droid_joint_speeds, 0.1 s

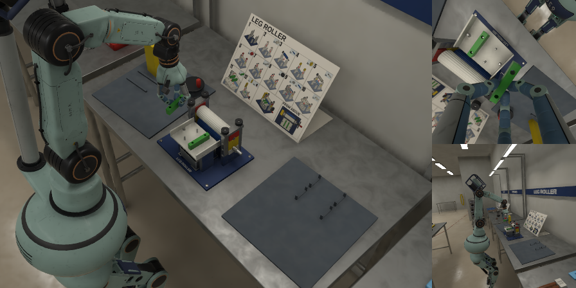R joints -6 -7 119 -7 58 -93, 339 15 1075, 2 -8 -100, -22 97 -9, 13, tips 0 -17 146, 10 8 144, -11 8 143. Torso joints 257. Base. Camera -251 -875 2076, 43 50 -75, 76 -65 0

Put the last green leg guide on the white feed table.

[0.48, 0.30, 0.10, 0.10, -0.38, 0.10, 1.00, 0.000, 0.000, 0.000, 0.000, 0.000, 0.000, 0.000, 0.000, 0.000, 0.000, 0.000, 0.000, 0.00]
